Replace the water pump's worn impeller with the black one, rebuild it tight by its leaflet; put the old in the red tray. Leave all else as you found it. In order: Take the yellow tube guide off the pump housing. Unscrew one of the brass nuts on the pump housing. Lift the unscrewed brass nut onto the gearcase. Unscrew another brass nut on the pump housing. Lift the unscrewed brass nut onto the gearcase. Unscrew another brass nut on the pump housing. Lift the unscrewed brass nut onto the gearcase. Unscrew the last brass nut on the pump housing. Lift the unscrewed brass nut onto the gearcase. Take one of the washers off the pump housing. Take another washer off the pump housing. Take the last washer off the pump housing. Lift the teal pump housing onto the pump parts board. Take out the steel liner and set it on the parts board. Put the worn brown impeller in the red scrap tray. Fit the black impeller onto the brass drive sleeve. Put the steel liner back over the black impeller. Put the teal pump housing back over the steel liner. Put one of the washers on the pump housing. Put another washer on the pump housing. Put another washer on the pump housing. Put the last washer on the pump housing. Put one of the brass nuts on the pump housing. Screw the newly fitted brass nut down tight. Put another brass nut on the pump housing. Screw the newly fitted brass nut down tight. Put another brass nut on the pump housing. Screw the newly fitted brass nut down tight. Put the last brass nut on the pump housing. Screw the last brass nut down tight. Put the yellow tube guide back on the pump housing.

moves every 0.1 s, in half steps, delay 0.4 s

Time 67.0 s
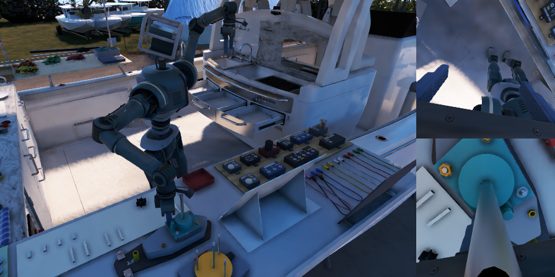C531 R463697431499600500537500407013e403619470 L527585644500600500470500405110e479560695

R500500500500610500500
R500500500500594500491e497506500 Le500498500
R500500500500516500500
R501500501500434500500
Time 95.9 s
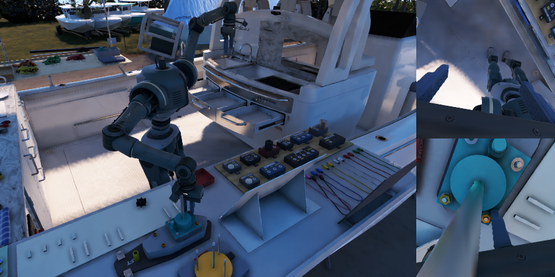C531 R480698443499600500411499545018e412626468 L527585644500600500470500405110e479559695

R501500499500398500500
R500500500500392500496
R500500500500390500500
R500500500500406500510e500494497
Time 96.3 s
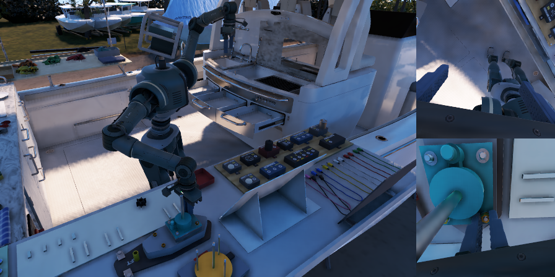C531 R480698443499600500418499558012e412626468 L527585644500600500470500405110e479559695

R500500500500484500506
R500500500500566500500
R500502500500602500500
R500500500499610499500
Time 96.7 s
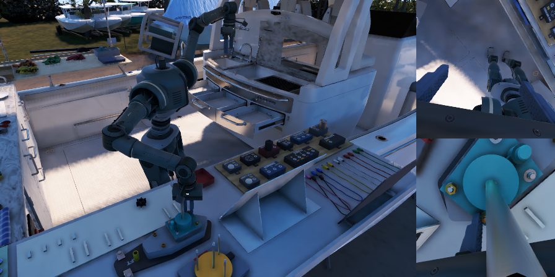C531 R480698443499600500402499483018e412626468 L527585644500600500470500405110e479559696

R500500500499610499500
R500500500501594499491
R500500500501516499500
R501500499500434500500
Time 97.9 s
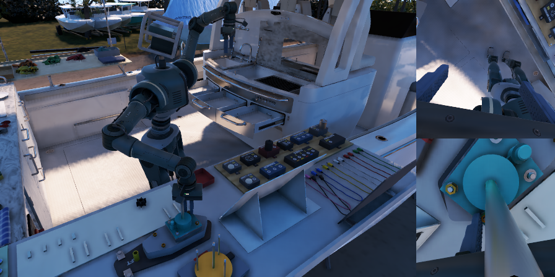C531 R480698443500600500402500483013e412626468 L527585644500600500470500405110e479559696

R500500500500610500500
R500500500500596500491
R500500500500516500500
R501500499500434500500
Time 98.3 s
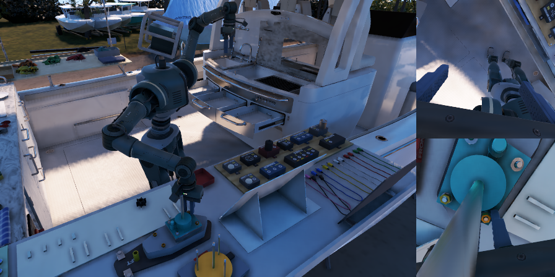C531 R480698443499600500411500545018e412626468 L527585644500600500470500405110e479559696

R501500499500398500500
R500500500500390500496
R500500500500390500500
R500500500500406500510
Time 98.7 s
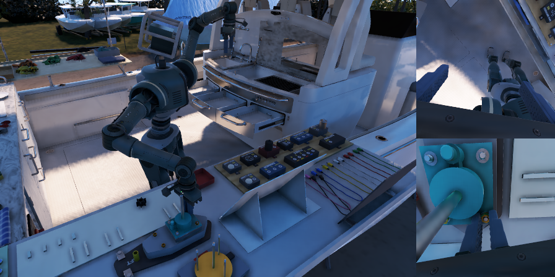C531 R480698443499600500418499558012e412626468 L527585644500600500470500405110e479559696

R500500500500484500506
R500500500500566500500
R500500500500602500500
R500500500500608500500
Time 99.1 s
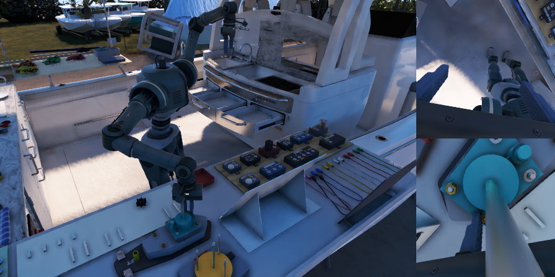C531 R480698443499600500402499483012e412626468 L527585644500600500470500405110e479559696

R500500500500610500500
R500500500500594500491
R500500500500516500500
R501500499500434500500
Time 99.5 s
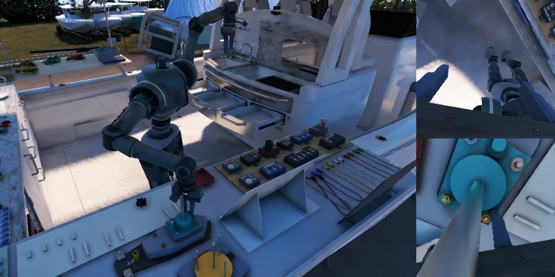C531 R480698443499600500411499545018e412626468 L527585644500600500470500405110e479559696

R501500499500398500500
R500500500500392500496e500496497
R500500500500390500500
R500500500500398500500
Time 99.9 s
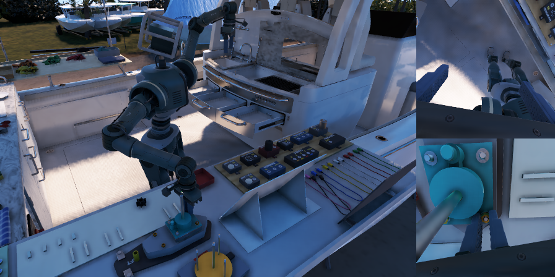C531 R480698443499600500418499558012e412626468 L527585644500600500470500405110e479559696

R500500500500436500500
hold
hold
hold
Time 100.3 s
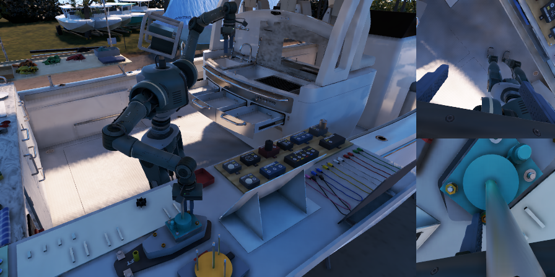C531 R480697443499600500402499480012e412626468 L527585644500600500470500405110e479559696

hold
hold
R499500499
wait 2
R499500499500546500510
R499500499500592500506
R500500500500608500500
R500500500500610500500
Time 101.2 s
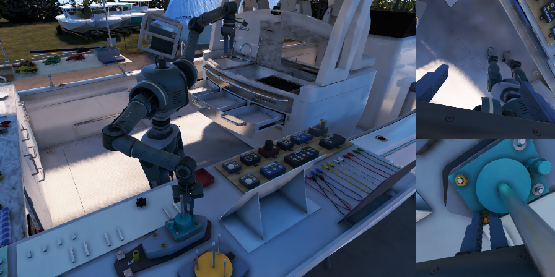C531 R480697443499600500404499471012e412626468 L527585644500600500470500405110e479559696

R501500501500610500500
R501500501500594500491
R500500500500516500500
R500500500500434500500
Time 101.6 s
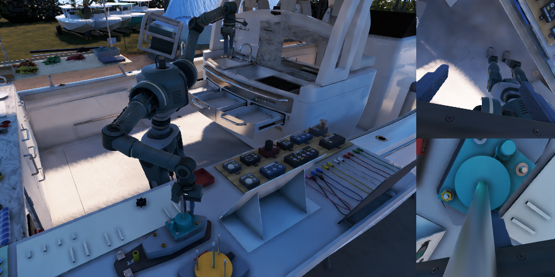C531 R480697442499600500407499536018e412626468 L527585644500600500470500405110e479559696

R500500500500398500500
R500500500500390500496
R500500500500390500500
R500500500500406500510
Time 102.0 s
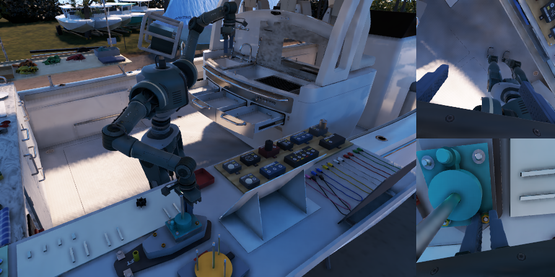C531 R480697443499600500425499566012e412626468 L527585644500600500470500405110e479559696

R499500501500484500506
R500500500500566500500
R500500500500602500500
R500500500500610500500
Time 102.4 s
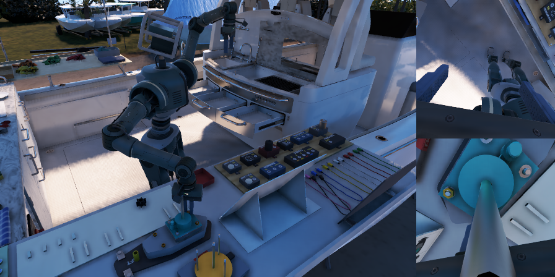C531 R480697443499600500400499490013e412626468 L527585644500600500470500405110e479559696

R500500500500610500500
R500500500500594500491
R500500500500516500500
R500500500500434500500
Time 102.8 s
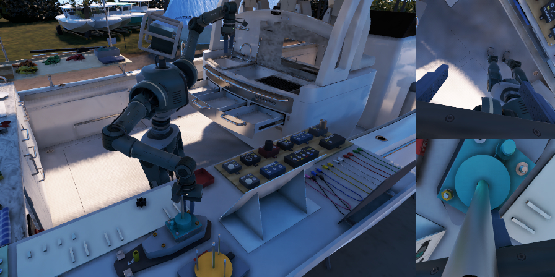C531 R480697443499600500407499536018e412626468 L527585644500600500470500405110e479559696

R500500500500398500500
R500500500500390500496
R500500500500390500500
R500500500500406500510
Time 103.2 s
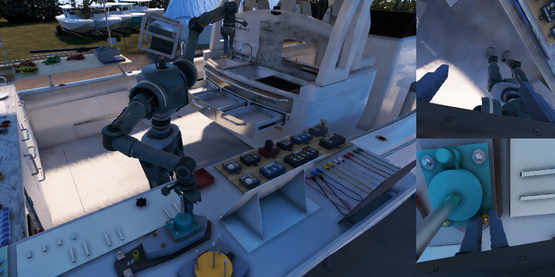C531 R480697443499600500425499566013e412626468 L527585644500600500470500405110e479559696

R499500501500484500506
R499500501500566500500
R500500500500602500500
R501500499500608500500
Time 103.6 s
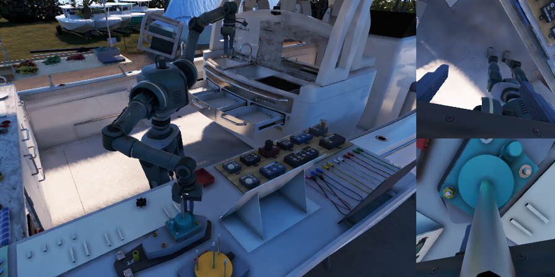C531 R480697443499600500400499490012e412626468 L527585644500600500470500405110e479559696

R500500500500610500500
R500500500500596500491
R500500500500518500500
R500500500500434500500
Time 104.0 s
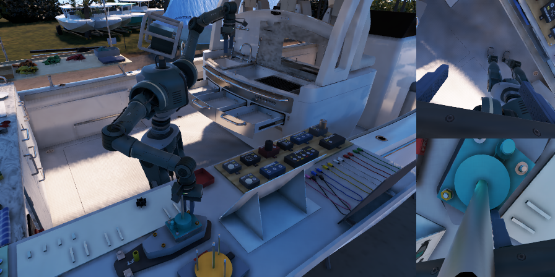C531 R480697443499600500407499536018e412626468 L527585644500600500470500405110e479559696

R500500500500396500500
R500500500500390500496
R500500500500390500500
R500500500500406500510
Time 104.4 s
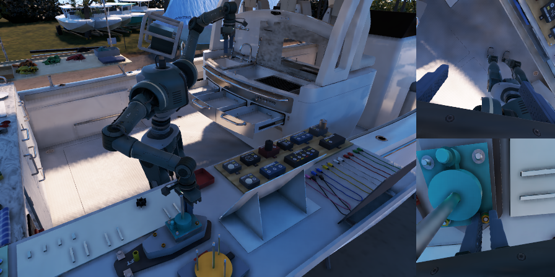C531 R480697443499600500425499566012e411626468 L527585644500600500470500405110e479559696

R499500499500484500506
R500500500500566500500
R500500500500602500500
R500500500500610500500
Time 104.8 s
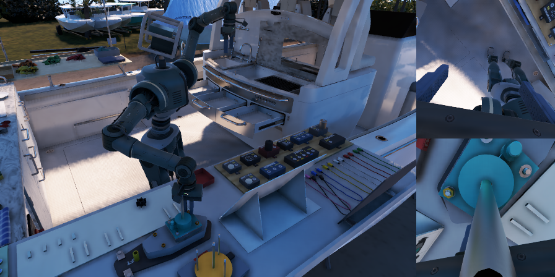C531 R480697443499600500401499490013e412626468 L527585644500600500470500405110e479559696

R500500500500610500500
R500500500500594500491
R500500500500516500500
R500500500500434500500
